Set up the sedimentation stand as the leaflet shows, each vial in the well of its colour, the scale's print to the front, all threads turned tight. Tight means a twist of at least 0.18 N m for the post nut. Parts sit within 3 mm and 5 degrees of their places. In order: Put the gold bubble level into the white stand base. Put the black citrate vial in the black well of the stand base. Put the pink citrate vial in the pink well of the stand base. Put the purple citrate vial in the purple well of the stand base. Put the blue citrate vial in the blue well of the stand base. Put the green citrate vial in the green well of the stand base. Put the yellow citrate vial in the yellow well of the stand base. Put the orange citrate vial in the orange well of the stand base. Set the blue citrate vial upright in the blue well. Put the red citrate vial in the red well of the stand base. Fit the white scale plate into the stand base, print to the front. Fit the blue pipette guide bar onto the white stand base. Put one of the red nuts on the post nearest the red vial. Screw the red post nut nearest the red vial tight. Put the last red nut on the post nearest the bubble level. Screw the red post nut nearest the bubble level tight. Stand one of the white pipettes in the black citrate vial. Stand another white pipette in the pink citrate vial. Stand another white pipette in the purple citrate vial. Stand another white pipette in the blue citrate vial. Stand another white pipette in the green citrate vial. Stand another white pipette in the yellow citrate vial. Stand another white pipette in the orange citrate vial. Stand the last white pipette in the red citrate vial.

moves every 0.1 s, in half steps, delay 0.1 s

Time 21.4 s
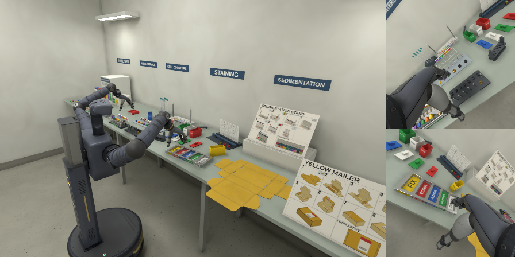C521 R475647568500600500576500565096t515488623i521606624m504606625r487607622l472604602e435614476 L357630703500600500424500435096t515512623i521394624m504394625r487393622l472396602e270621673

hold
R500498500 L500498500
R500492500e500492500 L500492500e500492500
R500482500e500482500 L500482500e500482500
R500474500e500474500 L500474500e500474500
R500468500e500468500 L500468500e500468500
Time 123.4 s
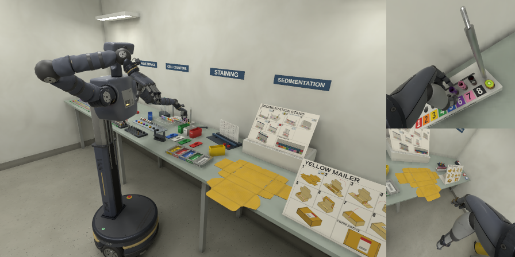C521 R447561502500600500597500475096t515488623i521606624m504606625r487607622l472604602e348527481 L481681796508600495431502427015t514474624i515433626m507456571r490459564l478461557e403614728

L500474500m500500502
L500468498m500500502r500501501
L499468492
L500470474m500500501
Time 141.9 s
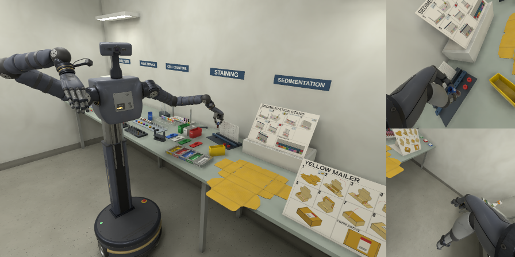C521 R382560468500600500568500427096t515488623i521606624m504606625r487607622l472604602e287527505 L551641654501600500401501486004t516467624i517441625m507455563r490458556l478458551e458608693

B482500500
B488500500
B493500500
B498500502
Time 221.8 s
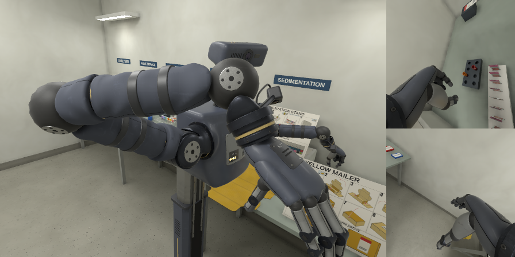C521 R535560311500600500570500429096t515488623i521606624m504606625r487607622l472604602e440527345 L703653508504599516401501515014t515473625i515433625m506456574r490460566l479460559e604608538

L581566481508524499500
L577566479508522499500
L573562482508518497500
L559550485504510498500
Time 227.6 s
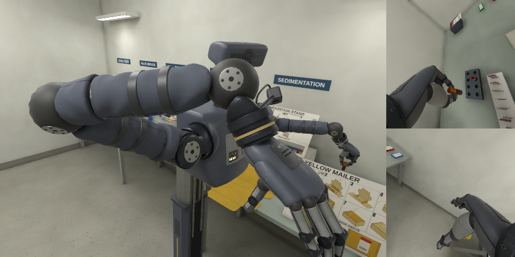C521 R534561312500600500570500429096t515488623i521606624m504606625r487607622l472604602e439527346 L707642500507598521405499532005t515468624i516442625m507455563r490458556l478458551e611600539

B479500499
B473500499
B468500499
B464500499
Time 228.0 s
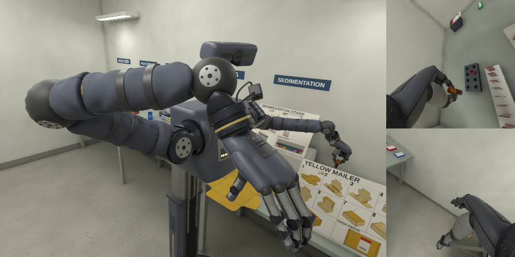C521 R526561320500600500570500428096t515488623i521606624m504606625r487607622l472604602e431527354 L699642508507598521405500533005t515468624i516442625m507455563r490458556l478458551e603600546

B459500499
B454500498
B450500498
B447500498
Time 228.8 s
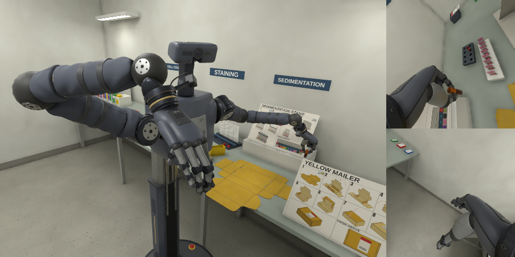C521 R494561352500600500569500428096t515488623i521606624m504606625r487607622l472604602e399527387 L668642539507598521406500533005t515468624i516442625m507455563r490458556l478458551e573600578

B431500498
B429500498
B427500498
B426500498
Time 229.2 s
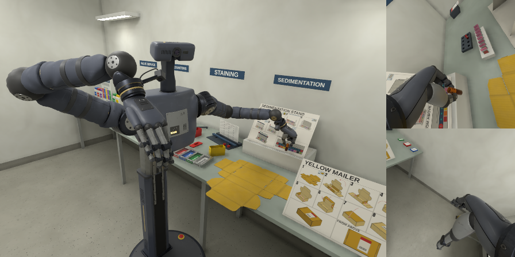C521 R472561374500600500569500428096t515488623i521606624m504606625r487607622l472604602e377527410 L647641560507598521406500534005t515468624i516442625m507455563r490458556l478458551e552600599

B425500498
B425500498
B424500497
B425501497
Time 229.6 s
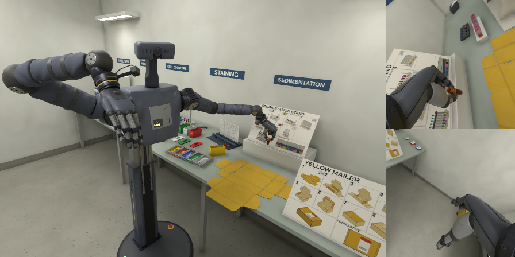C521 R448561398500600500568500427096t515488623i521606624m504606625r487607622l472604602e354527434 L625641583507598521406500534005t515468624i516442625m507455563r490458556l478458551e530600622

B426501498
B427500499
B428500500
B430500499
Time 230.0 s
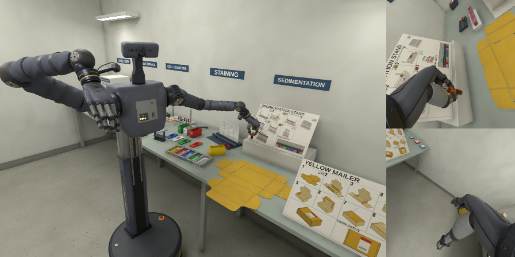C521 R426561421500600500568500427096t515488623i521606624m504606625r487607622l472604602e332527457 L603641604507598521406500535005t515468624i516442625m507455563r490458556l478458551e509600645

B433500498
B436500498
B439500498
B442500498
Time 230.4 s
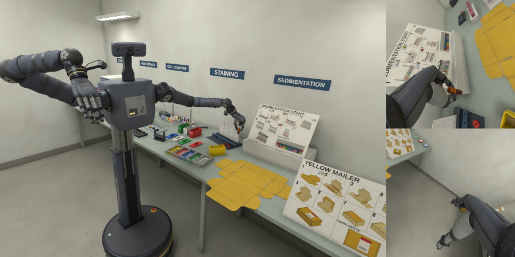C521 R406560442500600500568500426096t515488623i521606624m504606625r487607622l472604602e312527478 L585641624508598520407500535005t515468624i516442625m507455563r490458556l478458551e491600665

B445500499
B449500499
B453500499
B458500498
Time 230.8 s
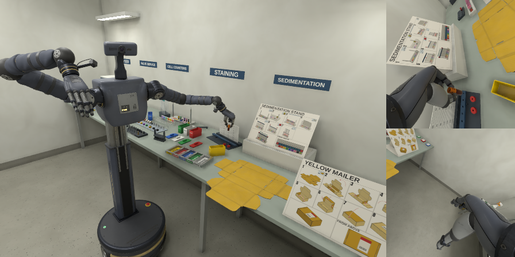C521 R390560458500600500567500426096t515488623i521606624m504606625r487607622l472604602e297527495 L570641640508598520407500536005t515468624i516442625m507455563r490458556l478458551e476600681

L502500498502500500500 B463500499
B468500499
B472500499
B477500499
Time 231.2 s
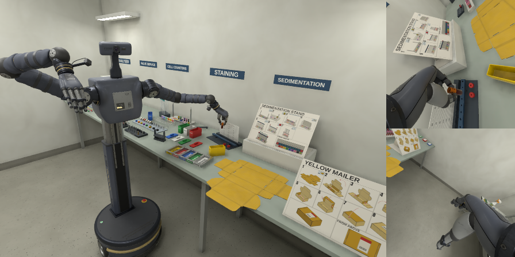C521 R380560469500600500567500426096t515488623i521606624m504606625r487607622l472604602e287527506 L560641650508597521407500536005t515468624i516442625m507455563r490458556l478458551e467600692

B483500500
B489500500
B494500500
B498500503
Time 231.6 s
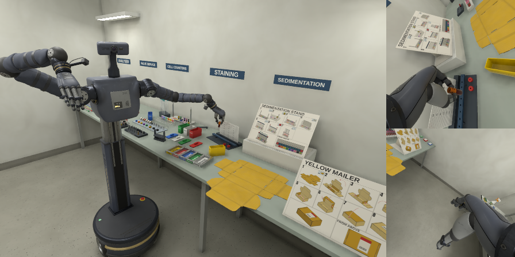C521 R376560473500600500567500426096t515488623i521606624m504606625r487607622l472604602e283527510 L556641654508597521407500536005t515468624i516442625m507455563r490458556l478458551e463600696

B500500513
B501500528
R502500502 B500500542
L501502506i501512496r500499500 B500500553
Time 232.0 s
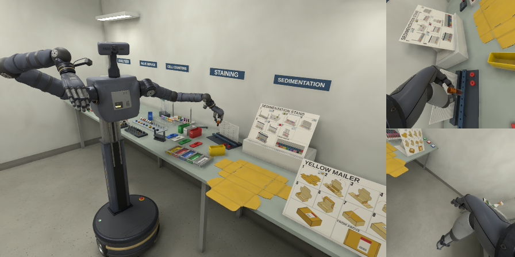C521 R384561473500600500571500429096t515488623i521606624m504606625r487607622l472604602e287527507 L554641663507597522405500531005t515468624i516442625m507455563r490458556l478458551e460600699

R502498504 L499502506 B500500563
B500500570
R502500500 B500500574
B500500574
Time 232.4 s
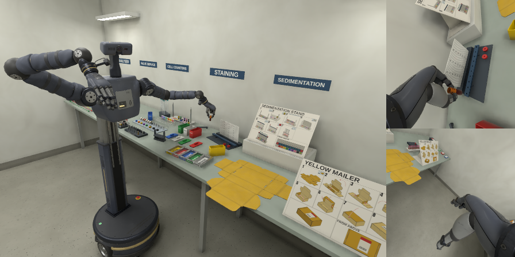C521 R413561481500600500585500447096t515488623i521606624m504606625r487607622l472604602e313527491 L537641704502597522400500510005t515468624i516442625m507455563r490457556l478458551e435600718

B500500573
B500500569
B500500562
B500500553
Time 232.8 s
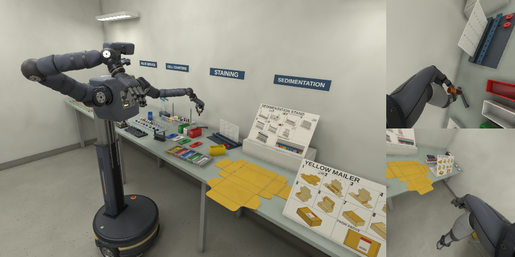C521 R438561493500600500594500465096t515488623i521606624m504606625r487607622l472604602e338527483 L513642737497597522401500489005t515468624i516442625m507455563r490457556l478458551e411600730

R498500498 B500500541
L500498498 B500500528
R498500496 L502498498 B500500513
R498500496 L504498496
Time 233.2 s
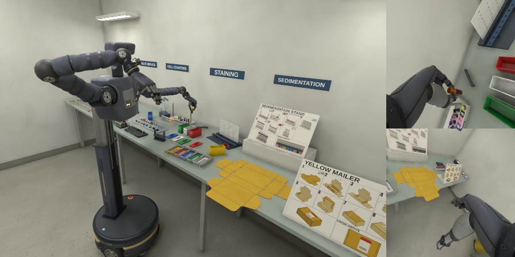C521 R448560500500600500597500474096t515488623i521606624m504606625r487607622l472604602e349527480 L501642750495597522402500480005t515468624i516442625m507455563r490457556l478458551e399600734

R498500496
hold
hold
hold
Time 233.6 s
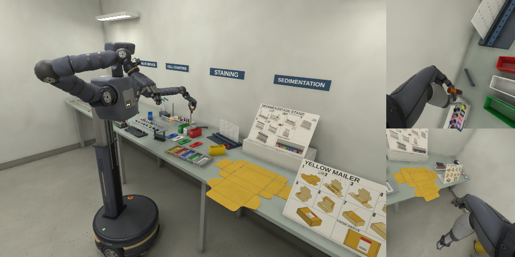C521 R448561499500600500597500474096t515488623i521606624m504606625r487607622l472604602e349527480 L501641749495597522402500480005t515468624i516442625m507455563r490457556l478458551e400600734

L489496509
L476492520
L457494538
L442496555500498500500
L434500570500490500500t500489497i502512496
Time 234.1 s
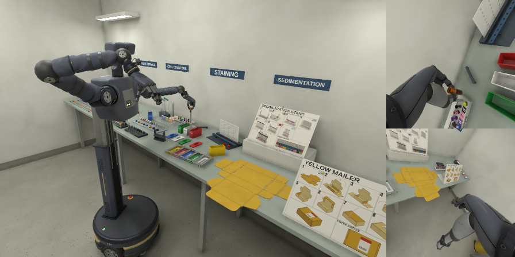C521 R448561499500600500597500474096t515488623i521606624m504606625r487607622l472604602e349527480 L495640755495597522402500480005t515468624i516442625m507455563r490457556l478458551e393603732

L434504576500480500500
L441508581500474500500
L447514585500472502500e480502496
L451518586502468502500e490498499
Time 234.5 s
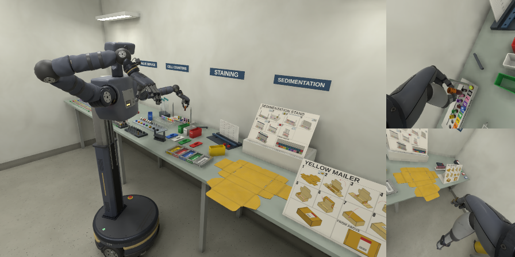C521 R448560499500600500597500474096t515488623i521606624m504606625r487607622l472604602e349527480 L481641771493598520406500466005t514468624i516442625m507455563r490457556l478458551e387606730

L455524588502466500500
L461530588500466500500
L463534589500468500500
L467538587502470500500
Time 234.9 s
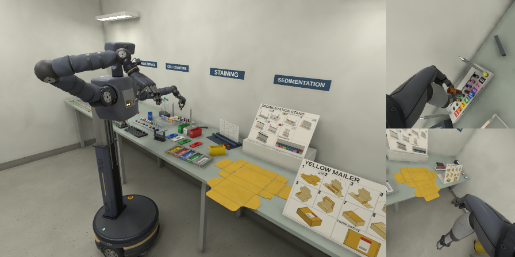C521 R447560499500600500597500474096t515488623i521606624m504606625r487607622l472604602e349527480 L471647790487598518417499444005t514468624i516442625m507455563r490457556l478458551e388606730

L467544585502472500500
L469552579502478500500
L472562573502484502500
L479570558502490500500
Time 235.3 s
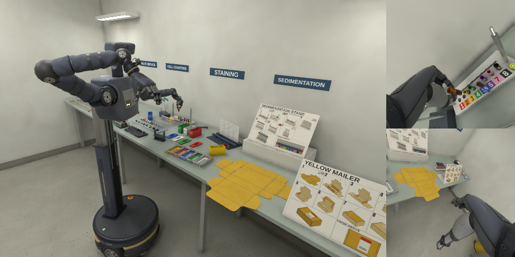C521 R448560499500600500597500474096t515488623i521606624m504606625r487607622l472604602e349527480 L464658808484598515429499429005t514468624i516442625m507455563r490457556l478458551e396606731

L483576542
L492566523502500500500
L499550508
L500528502
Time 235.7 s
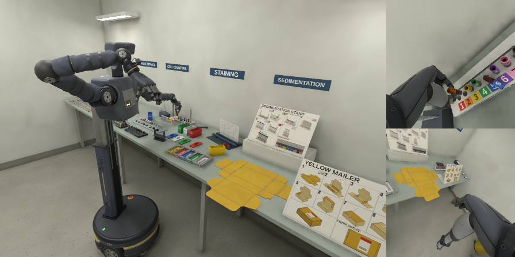C521 R448560499500600500597500474096t515488623i521606624m504606625r487607622l472604602e349527480 L461672816483597515431499427005t514468624i516442625m507455563r490457556l478458551e405608730

hold
L500500500
hold
hold
hold
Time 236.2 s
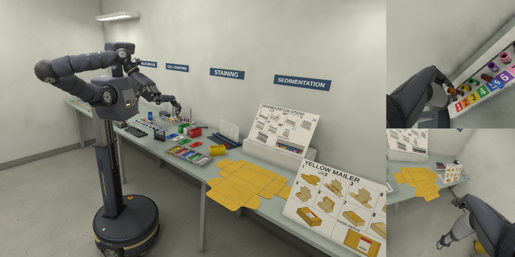C521 R448560499500600500597500474096t515488623i521606624m504606625r487607622l472604602e349527480 L461675816484597516431500427005t514468624i516442625m507455563r490457556l478458551e405609729

Lt502489497
hold
hold
L498506502
L496514502500502502500
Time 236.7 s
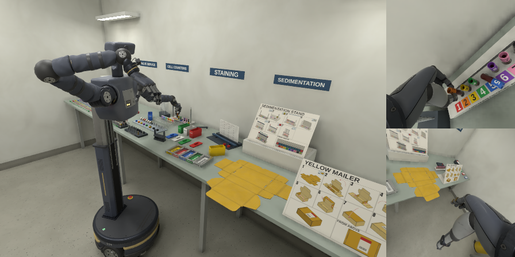C521 R448560499500600500597500474096t515488623i521606624m504606625r487607622l472604602e349527480 L461675816484597516431500427005t515468625i516442625m507455563r490457556l478458551e406609729

L496520502
L498522502
L500520500
L500518500
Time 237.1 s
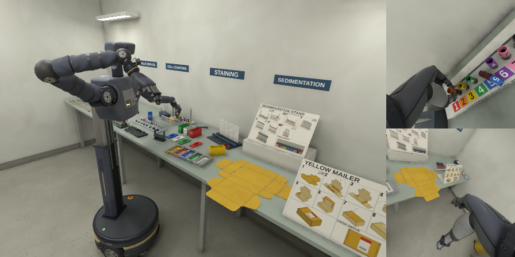C521 R448560499500600500597500474096t515488623i521606624m504606625r487607622l472604602e349527480 L460680816483597516431499428005t515468625i516442625m507455563r490457556l478458551e409609728

L500512500
hold
hold
Lt501492498i501509497
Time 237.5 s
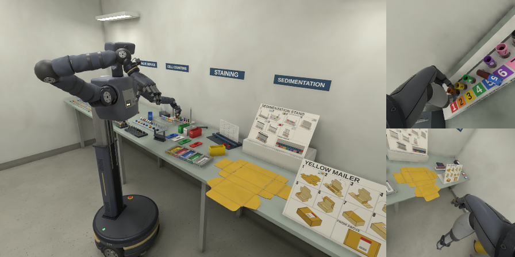C521 R448560499500600500597500474096t515488623i521606624m504606625r487607622l472604602e349527480 L460681816483597516431499428005t515468625i516442625m507455563r490457556l478458551e410610728

Lt500497499i500503499
L500498500t500501500i500499500
Lt500502500i500498500
Lt500503500i499497500
Lt500504500i499496500
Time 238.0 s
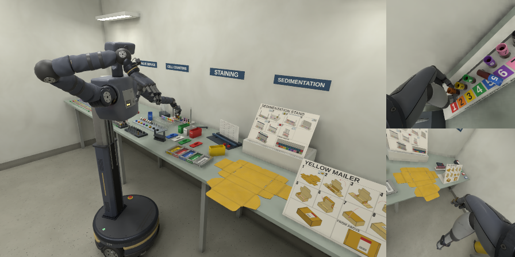C521 R448560499500600500597500474096t515488623i521606624m504606625r487607622l472604602e349527480 L460681816483597516431499428008t514470625i516440626m507455563r490457556l478458551e410610728

Lt500504500i499493500m500501505r500502504l501502504
Lt501502500m500501504r500501504l500501503
Lm500501507r500502507l501502505
Lm499500504l500501503
